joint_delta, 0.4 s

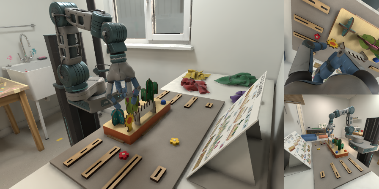R joints 64 -69 -1 114 7 59 -76, 478 -148 183, 14 -6 -99, 28 96 -2, 46, tips 0 -33 157, -23 0 96, 0 32 157, 17 0 125. Torso joints 545. Base. Camera 936 -580 477, -60 70 -39, 77 63 -6

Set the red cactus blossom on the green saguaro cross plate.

R503635678384436484379501t500500500i499500503m500500500r503500496 B500500500
